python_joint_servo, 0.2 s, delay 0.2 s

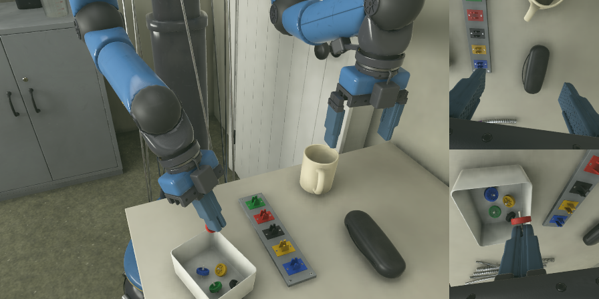R joints -16 9 80 15 -67 -21, 543 -26 118, 30 34 -89, -58 81 12, 1. L joints 3 15 100 0 -115 -3, 512 239 243, 0 0 -100, 0 100 0, 94. Torso joints 845. Camera 975 -109 602, -78 18 -60, 22 97 0
right.servo_j([-0.282, 0.164, 1.400, 0.266, -1.176, -0.365])
right.gripper.move(0.001)
left.servo_j([0.054, 0.259, 1.742, 0.000, -2.001, -0.054])
left.gripper.move(0.094)
torso.move(0.845)

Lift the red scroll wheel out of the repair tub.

right.servo_j([-0.417, 0.211, 1.210, 0.258, -1.080, -0.584])
right.gripper.move(0.000)
